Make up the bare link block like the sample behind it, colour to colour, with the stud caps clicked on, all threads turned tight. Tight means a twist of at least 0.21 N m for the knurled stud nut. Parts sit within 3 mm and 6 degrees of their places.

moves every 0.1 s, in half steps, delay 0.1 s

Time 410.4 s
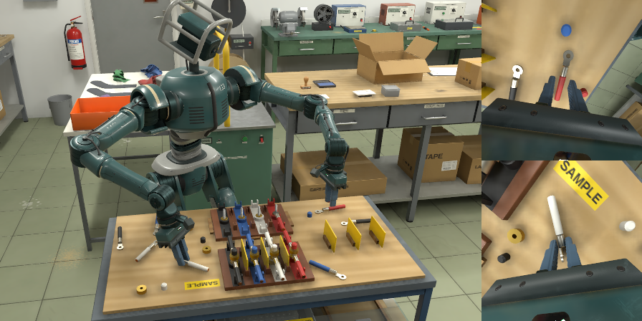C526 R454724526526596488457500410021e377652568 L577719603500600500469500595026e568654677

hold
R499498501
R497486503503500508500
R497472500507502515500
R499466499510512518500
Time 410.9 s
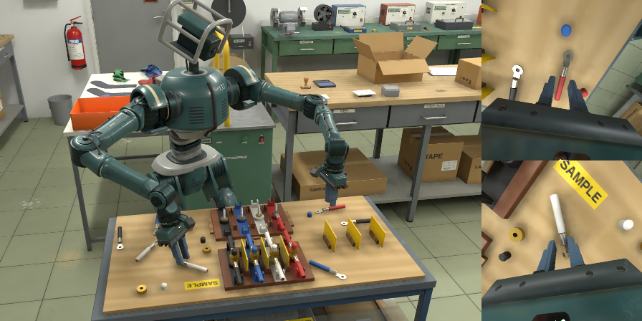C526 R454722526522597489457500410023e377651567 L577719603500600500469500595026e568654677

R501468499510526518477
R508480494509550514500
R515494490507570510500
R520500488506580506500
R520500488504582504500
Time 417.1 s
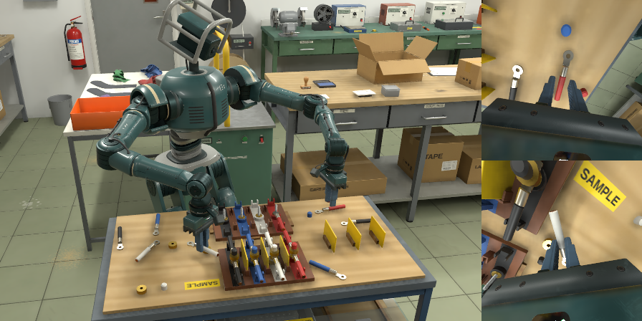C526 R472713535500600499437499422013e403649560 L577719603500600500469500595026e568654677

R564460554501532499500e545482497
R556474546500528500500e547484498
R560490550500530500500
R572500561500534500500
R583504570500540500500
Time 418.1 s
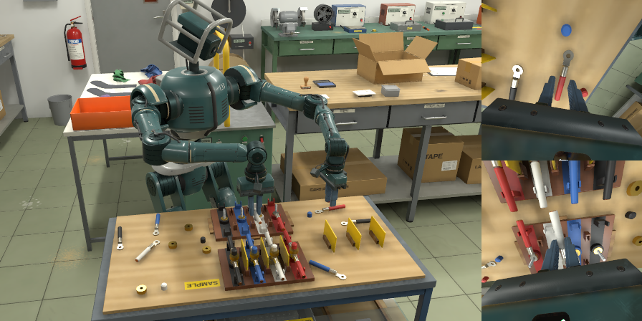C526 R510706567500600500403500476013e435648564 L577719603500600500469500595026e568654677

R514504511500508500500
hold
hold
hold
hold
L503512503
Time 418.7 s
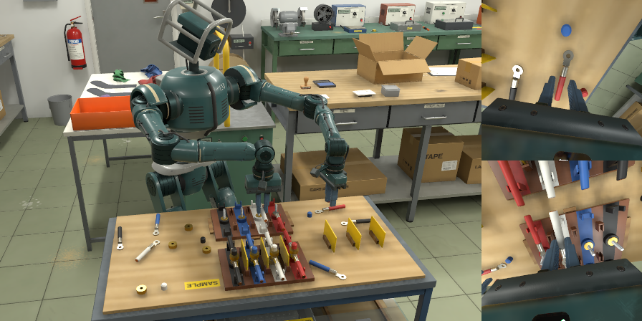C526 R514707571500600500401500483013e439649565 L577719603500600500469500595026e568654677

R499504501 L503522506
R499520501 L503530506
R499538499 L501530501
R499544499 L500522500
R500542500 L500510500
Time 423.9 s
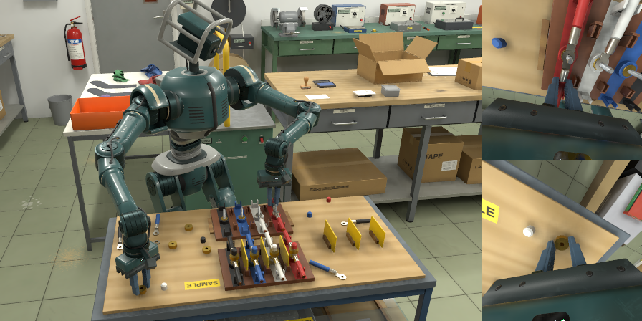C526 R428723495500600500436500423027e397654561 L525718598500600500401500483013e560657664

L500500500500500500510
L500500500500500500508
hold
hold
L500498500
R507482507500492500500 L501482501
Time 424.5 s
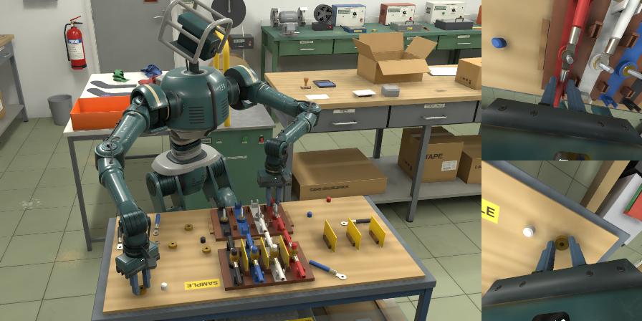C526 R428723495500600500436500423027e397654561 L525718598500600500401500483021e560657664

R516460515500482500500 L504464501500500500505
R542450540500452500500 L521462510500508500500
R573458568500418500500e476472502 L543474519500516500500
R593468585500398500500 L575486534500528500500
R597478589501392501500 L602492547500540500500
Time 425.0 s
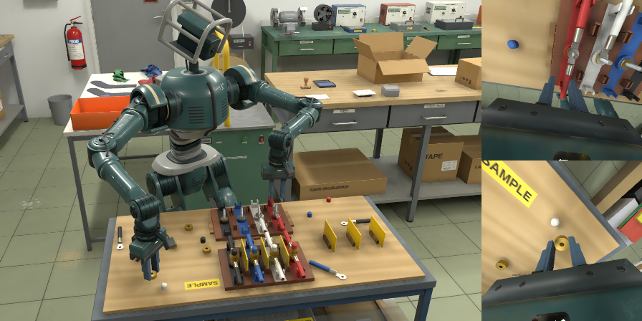C526 R438715503500600499467499406027e392649562 L530711600500600500401500489026e563653668

R599486591503390500500 L615494554499546499500
R599486591503390500500 L617494552499546499500
R599484591501390499500 L617492552500546497500e528484575
R597484589501390499500e549492492 L618492554500546497500e522484566
R597486589501390501500 L621492554501546499500e515490559
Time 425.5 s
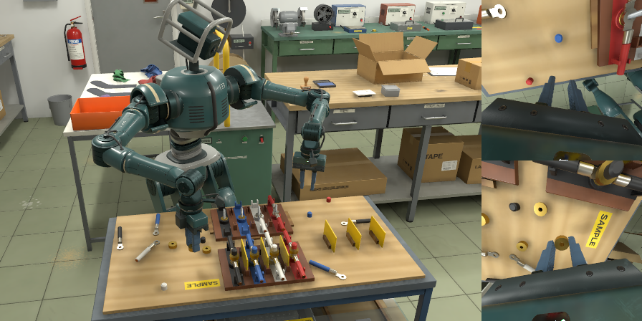C526 R464710528500600499565499424027e397648561 L560709614500600500404500529026e573651688

R599486591500390500500 L619494552501548499500e511488552
R596490591501390499500 L617496552500548497500
R597488589503390500500 L618492554499546499500
R599488591501390501500 L618492554499546499500
R599490591500390500500 L620496555500548497500
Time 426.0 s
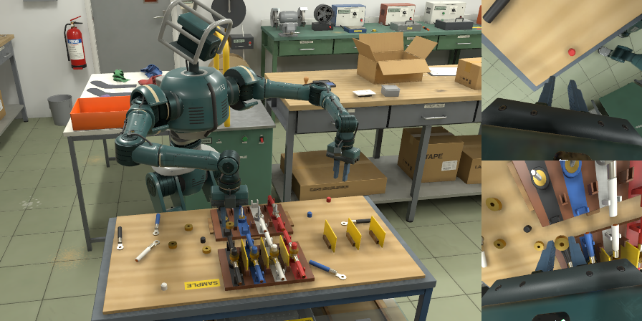C526 R491706552500600500598500518027e416647560 L592707628499600500426500567026e576648702

R597490589501388499500 L612496551500546497500
R597490589501388499500 L604494548501542499500
R593492585501394499500 L580496536501532499500e497492486
R586494578500402500500 L551498522500522497500e500492486
R562504557499428499500 L524498510
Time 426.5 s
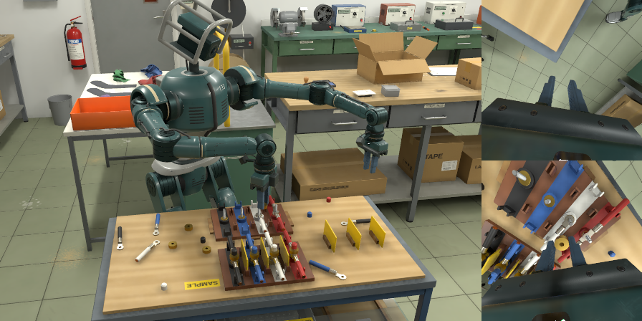C526 R517704577500600500535500594027e443646567 L620705642499600500456499590026e576648702

R534516533499460499500
R514514514501482499500
hold
R500500500
hold
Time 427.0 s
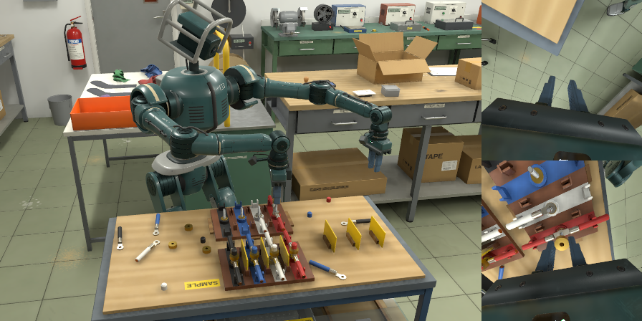C526 R527706586500600500499500600027e453647572 L623705643500600500460500592026e576647701

R499502499
R499512499
R500524500
R500532500
R500532500500502500500
R500522500500540500500
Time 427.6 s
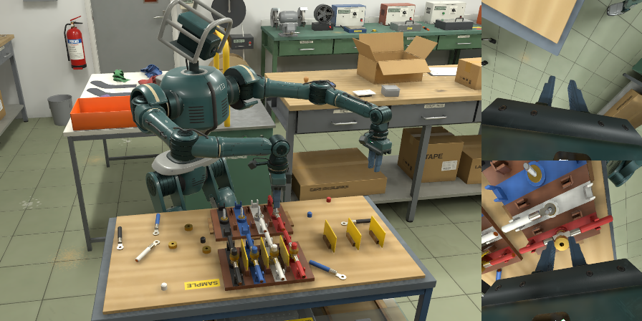C526 R526710585500600500499500600027e453649573 L623705643500600500460500592026e576647701

R500508500500588500500 L500500500500502500500
R500502500500614500500
R500502500500620500500
R500502500500620500500
R500502500500620500500
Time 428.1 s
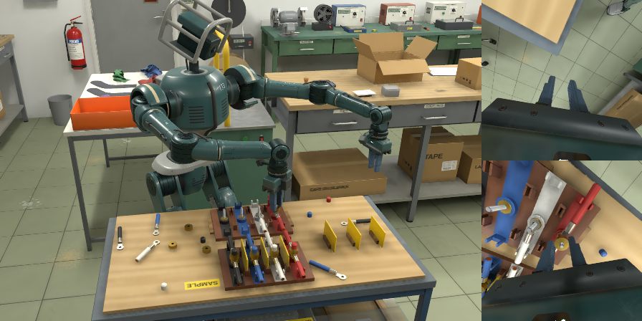C526 R527713585500600500568500573027e453651573 L623705643500600500461500592026e576647701

R500502500500620500500
R500502500500620500500
R500502500499620501500
R500502500499620501500
R500502500500620500500
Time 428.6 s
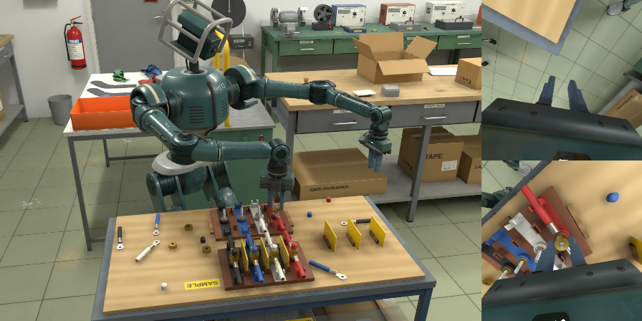C526 R527713585500600500595500470027e453652573 L623705643500600500461500592026e576647701

R500502500500620500500
R500502500500620500500
R500502500500620500500
R500502500500620500500
R500502500500620500500e499496499
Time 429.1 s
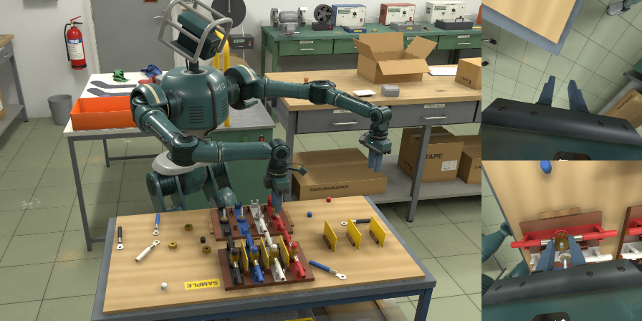C526 R527713585500600500503500400027e453654573 L623705643500600500461500592026e576647701

R500502500500620500500
R500502500499620501500
R499502501499620501500
R499502501500622500500
R499502501500620500500
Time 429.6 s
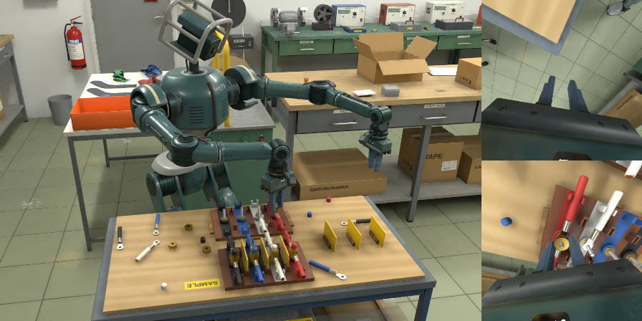C526 R527713585500600500417500444027e453654573 L623705643500600500461500592026e576647701

R500502500500620500500
R500502500500620500500
R500502500500622500500
R500502500500622500500
R500502500500616500500
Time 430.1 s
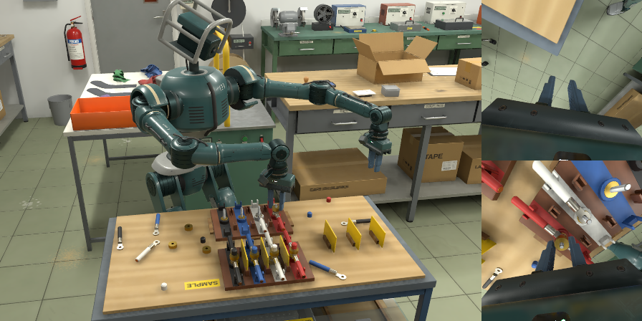C526 R527713585500600500414500551027e452656573 L623705643500600500461500592026e576647701

R500502500500580500500
R500502500500532500500
hold
hold
R500502500500500500510
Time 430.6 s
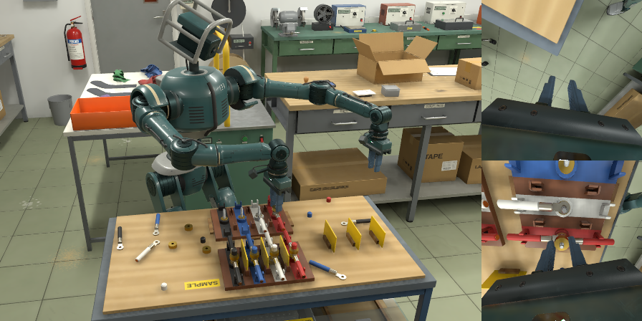C526 R526713585500600500456500590027e452657573 L623705643500600500461500592026e576647701

R500502500500500500506
hold
hold
R500500500500480500500
R500500500500434500500
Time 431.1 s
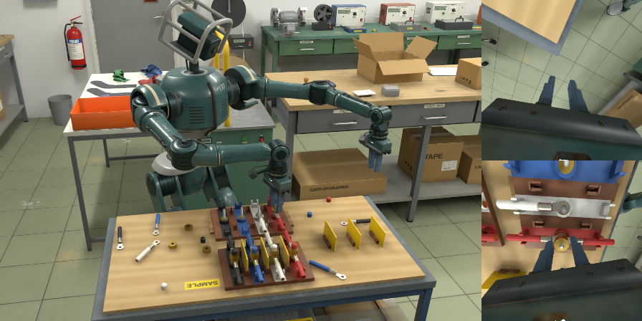C526 R526713585500600500457500590033e452657573 L623705643500600500461500592026e576647701

R500500500500396500500
R500500500500384500500
R500500500500382500500
R500498500500380500500
R500500500500380500500
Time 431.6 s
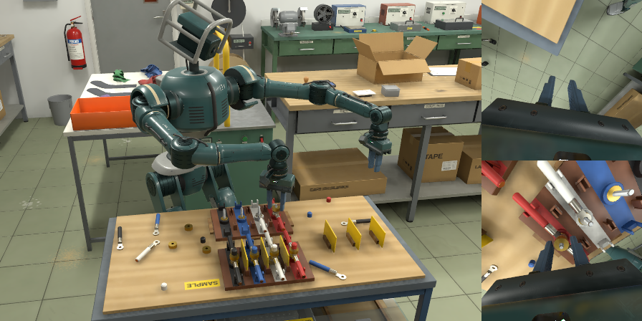C526 R526713585500600500403500524033e452655573 L623705643500600500461500592026e576647701

R500500500500380500500
R500500500500380500500
R500500500500380500500
R500500500500380500500
R500500500501380501500
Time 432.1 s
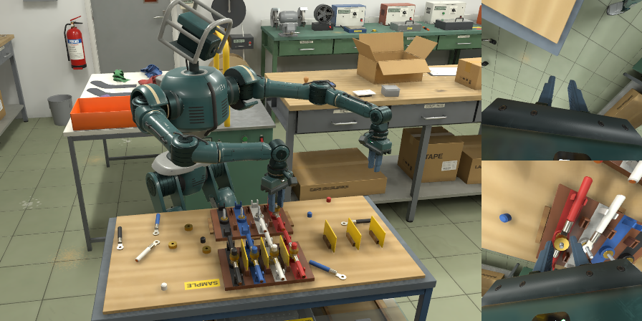C526 R526713585500600500437500423033e453654573 L623705643500600500461500592026e576647701

R500500500501380501500
R500500500500380500500
R500500500500380500500
R500500500500380500500
R501500499500380500500
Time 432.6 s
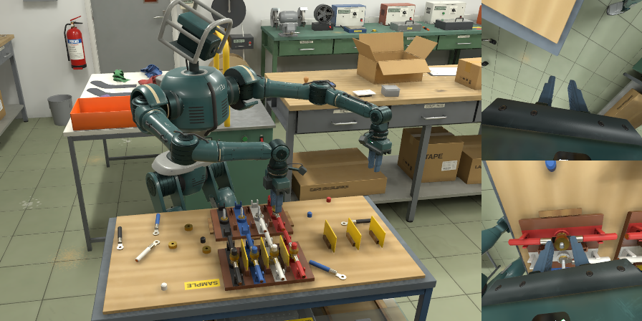C526 R526713585500600499552500415033e453652573 L623705643500600500461500592026e576647701

R501500499500380500500
R500500500501380501500
R500500500501380501500
R500500500500380500500
R500500500500380500500
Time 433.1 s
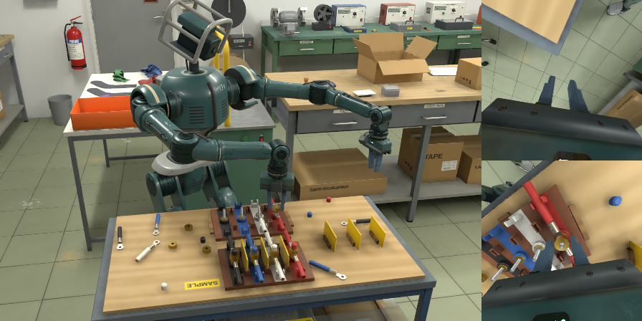C526 R527713585500600500600500499033e453651573 L623705643500600500461500592026e576647701

R500500500500380500500
R500500500501380501500
R500500500501382501500
R500500500500380500500
R500500500500398500484
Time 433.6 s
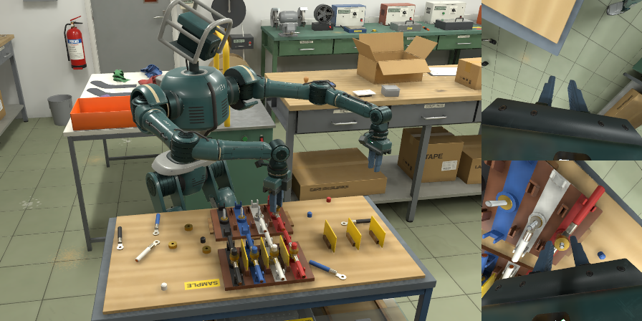C526 R527713585500600500545500589033e453650573 L623705643500600500461500592026e576647701

R500500500500444500500
hold
hold
R500500500500520500500
R500500500500566500500
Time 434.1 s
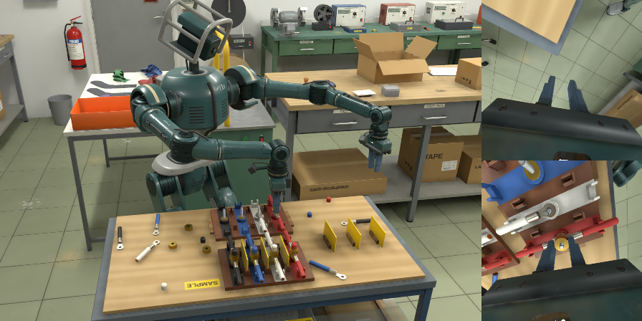C526 R527713585500600500500500600025e453650573 L623705643500600500461500592026e576647701

R500500500500604500500
R500500500500618500500
R500500500500620500500
R500500500500620500500
R500500500500620500500
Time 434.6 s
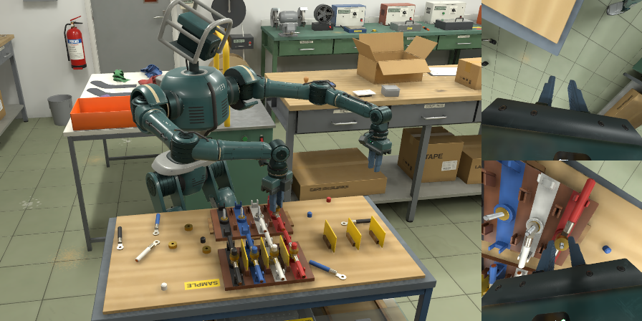C526 R527713585500600500576500565025e453651573 L623705643500600500461500592026e576647701

R500500500500620500500
R500500500499620501500
R500500500499620501500
R500500500499620499500
R500500500499620499500
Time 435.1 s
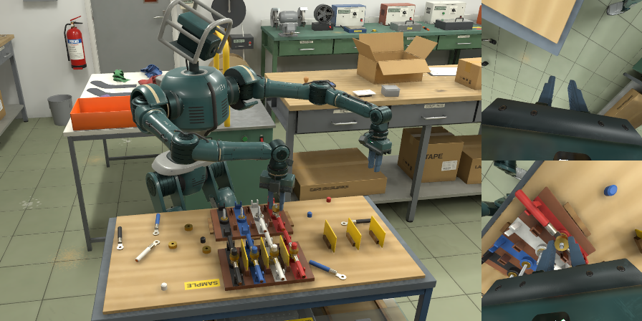C526 R527713585500600500591500460025e453652573 L623705643500600500461500592026e576647701

R500500500500622500500
R500500500500622500500
R500500500500620500500
R500500500500618500500
R500500500500620500500
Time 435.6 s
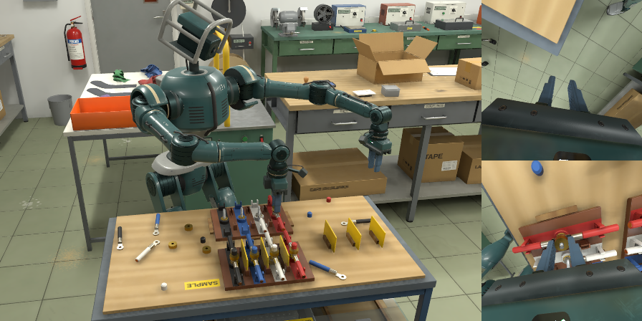C526 R527714585500600500492500400025e453653573 L623705643500600500461500592026e576647701

R500500500500620500500
R500500500499620501500
R500500500499620501500
R500500500500620500500
R500500500500620500500
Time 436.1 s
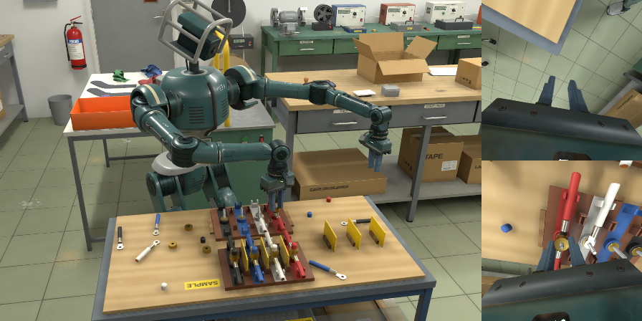C526 R527714585500600500411500454025e453655573 L623705643500600500461500592026e576647701

R500500500499620501500
R500500500499620501500
R500500500500620500500
R500500500500622500500
R500500500500600500500
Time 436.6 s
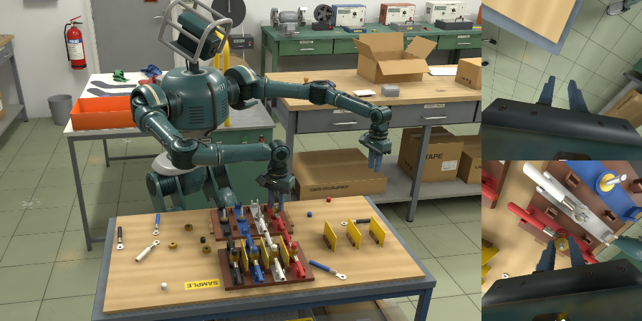C526 R527714585500600500427500569025e452657573 L623705643500600500461500592026e576647701

R500500500500554500500
R500500500500518500500
hold
hold
R500500500500500500510
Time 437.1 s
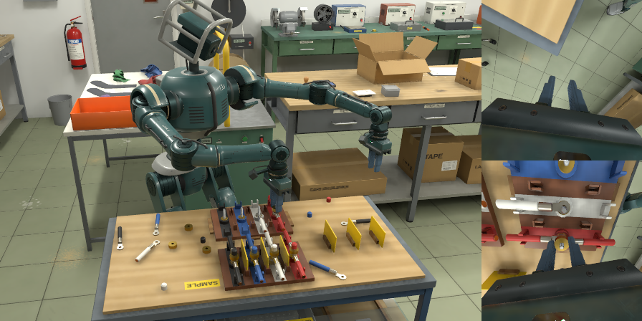C526 R527714585500600500456500590025e452657574 L623705643500600500461500592026e576647701

R500500500500500500508
hold
hold
R500500500500480500500
R500500500500434500500
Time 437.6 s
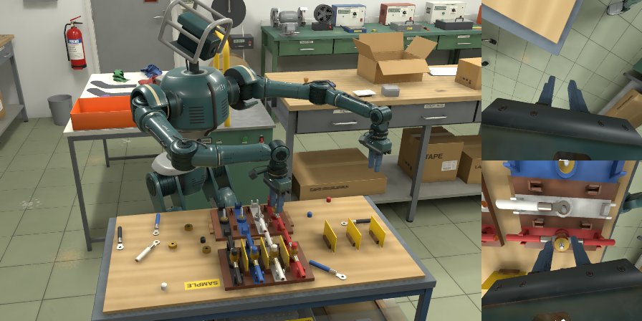C526 R527714585500600500456500590035e452657574 L623705643500600500461500592026e576647701

R500500500500398500500
R500500500500382500500
R500500500500380500500
R500498500500380500500
R500498500500380500500
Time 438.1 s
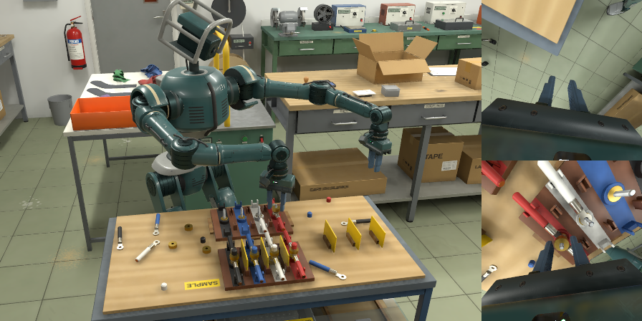C526 R527714585500600500403500523033e453656573 L623705643500600500461500592026e576647701

R500500500500380500500
R500500500500380500500
R500500500500380500500
R500500500500380500500
R500500500500380500500
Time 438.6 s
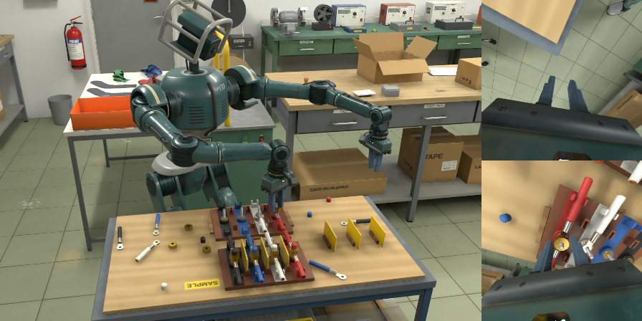C526 R527713585500600500437499423033e453654573 L623705643500600500461500592026e576647701

R500500500500382500500
R500500500501380501500
R500500500501380501500
R500500500500380500500
R500500500500380500500
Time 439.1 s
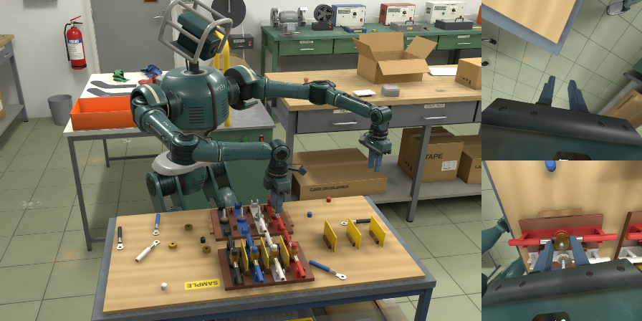C526 R527714585500600500542500409033e453652573 L623705643500600500461500592026e576647701

R500500500500382500500
R500498500501380501500
R500498500501380501500
R500500500500380500500
R500500500500380500500
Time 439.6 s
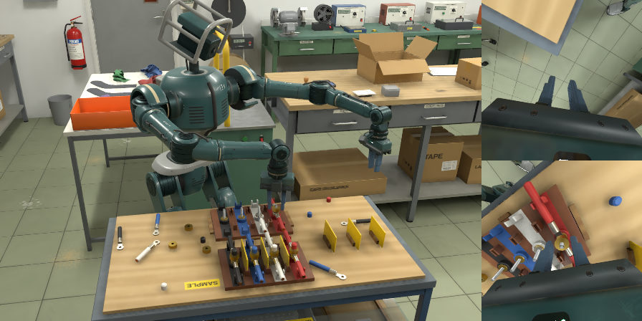C526 R527713585500600500600500499033e453651573 L623705643500600500461500592026e576647701

R499500499500380500500
R500500500501380501500
R500500500501400501484
R500500500500446500500
R500500500500482500500
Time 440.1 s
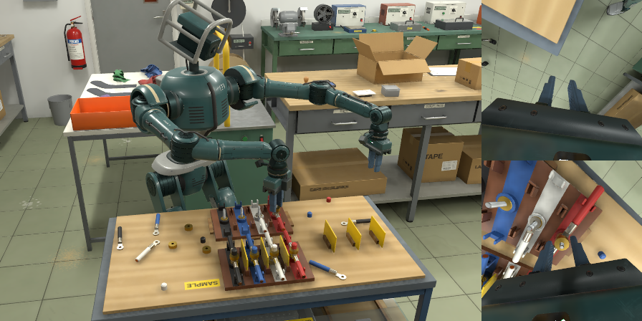C526 R527713585500600500549500587032e453651573 L623705643500600500461500592026e576647701

hold
R500500500500520500500
R500500500500566500500
R500500500500604500500
R500500500500616500500
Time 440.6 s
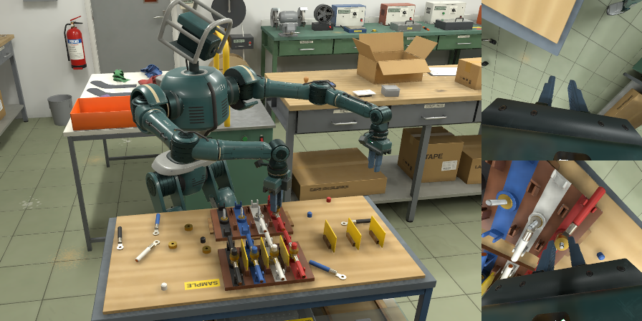C526 R527713585500600500561500579025e453651573 L623705643500600500461500592026e576647701

R500500500500618500500
R500500500500620500500
R500500500499620499500
R500500500499620499500
R500500500500620500500
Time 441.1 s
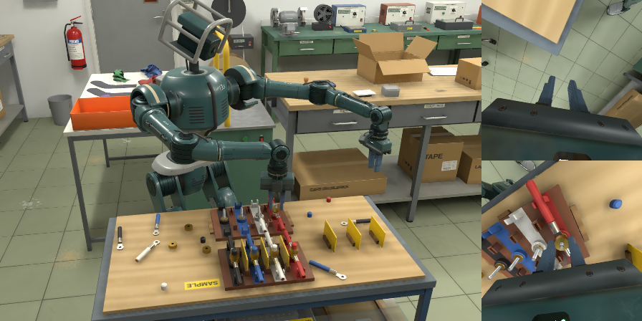C526 R527713585500600500598500481025e453652573 L623705643500600500461500592026e576647701

R500500500500620500500
R500500500500620500500
R500500500500620500500
R500500500500620500500
R500500500500620500500
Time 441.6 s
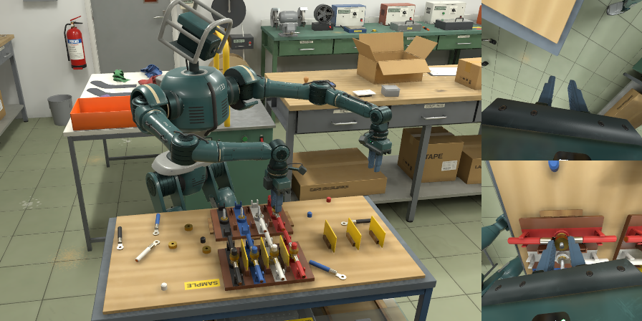C526 R527713585500600500525500403025e453653573 L623705643500600500461500592026e576647701

R500500500500620500500
R500500500500620500500
R500500500500620500500
R500500500500620500500
R500500500500620500500
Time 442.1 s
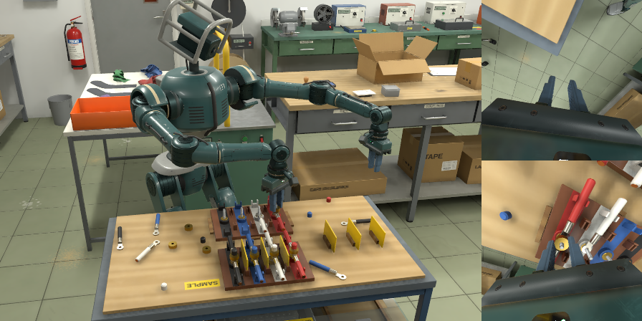C526 R527713585500600500424500436025e453654573 L623705643500600500461500592026e576647701

R500500500499620501500
R500500500499620501500
R500500500500620500500
R500500500500620500500
R500500500500620500500
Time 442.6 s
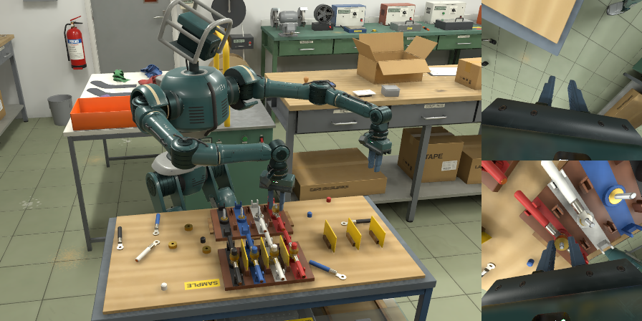C526 R527714585500600500409500541025e452656573 L623705643500600500461500592026e576647701

R500500500500602500500
R500500500500554500500
R500500500500516500500
hold
hold
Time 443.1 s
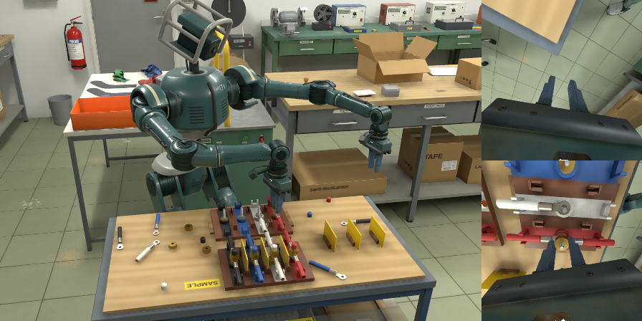C526 R527714585500600500456500590025e452658574 L623705643500600500461500592026e576647701

R500500500500500500510
R500500500500500500508
hold
hold
R500500500500482500500
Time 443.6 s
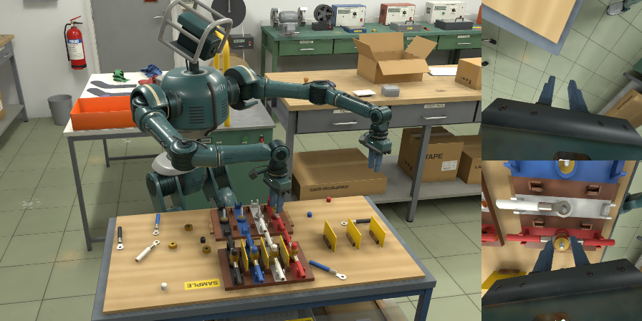C526 R527714585500600500456500590033e452658574 L623705643500600500461500592026e576647701

R500500500500436500500
R500500500500396500500
R500500500500382500500
R500500500500380500500
R500500500500380500500
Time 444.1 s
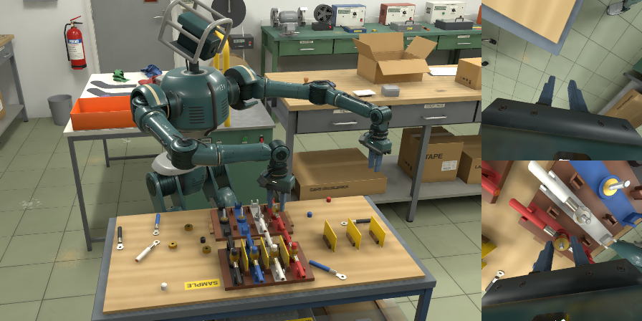C526 R526714585500600500406500535033e452656573 L623705643500600500461500592026e576647701

R500500500500380500500
R500500500500380500500
R500500500500380500500
R500500500500380500500
R500500500500380500500
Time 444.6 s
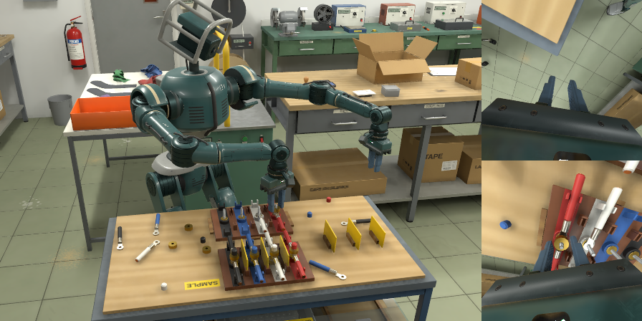C526 R526714585500600500428500430033e453654573 L623705643500600500461500592026e576647701

R500498500500380500500
R500498500501380501500
R500500500501380501500
R500500500500380500500
R500500500500380500500
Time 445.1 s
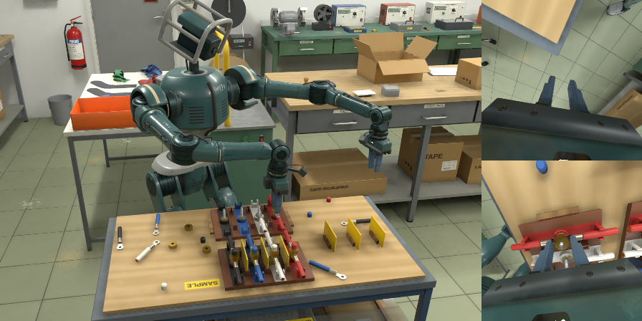C526 R527713585500600500532500405033e453653573 L623705643500600500461500592026e576647701

R500500500500380500500
R500500500500380500500
R500500500501380501500
R500500500501380501500
R500500500500380500500
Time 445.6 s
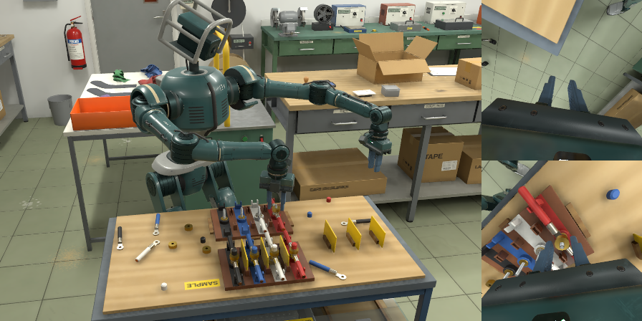C526 R526713585500600500599500488033e453652573 L623705643500600500461500592026e576647701

R500500500500380500500
R500500500501380501500
R500500500501378501500
R500500500500398500484
R500500500500446500500
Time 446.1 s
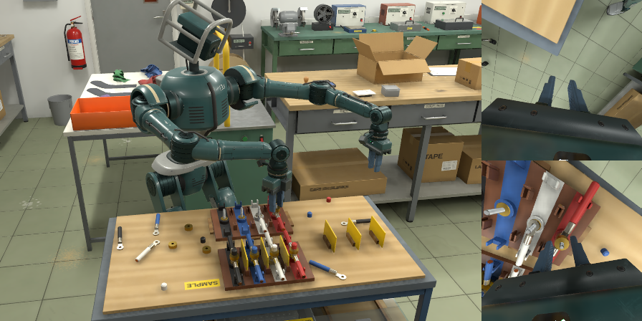C526 R527713585500600500549500587033e453651573 L623705643500600500461500592026e576647701

R500500500500484500500
hold
R500500500500518500500
R500500500500564500500
R500500500500604500500
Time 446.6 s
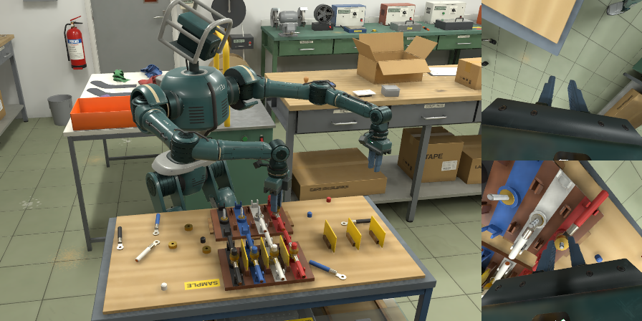C526 R526713585500600500552500585025e453651573 L623705643500600500461500592026e576647701

R500500500500618500500
R500500500500620500500
R500500500499620499500
R500500500499620499500
R500500500500620500500
